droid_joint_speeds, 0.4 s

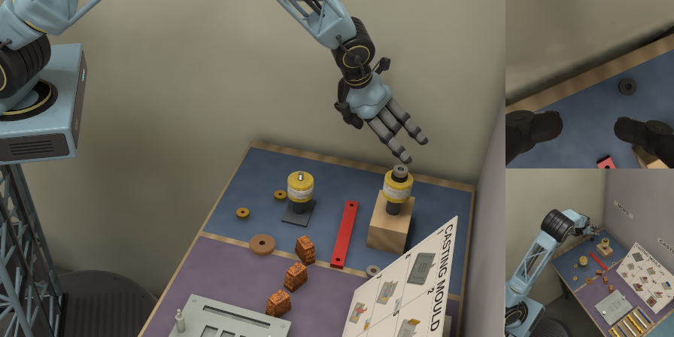R joints 25 45 24 99 -12 22 55, 830 -35 997, 32 17 -93, 58 -81 5, 46, tips 0 -37 160, 30 120 161, 0 32 160, -30 120 161. Torso joints 608. Camera 404 -1133 1842, 10 76 -64, 99 -14 -1

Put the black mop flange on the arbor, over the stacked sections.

[0.02, 0.31, -0.01, -0.29, -0.05, 0.03, -0.17, 0.69, 0.000, 0.000, -0.011, 0.000, 0.003, -0.005, 0.000, 0.014, 0.003, 0.000, 0.003, -0.004, 0.000]
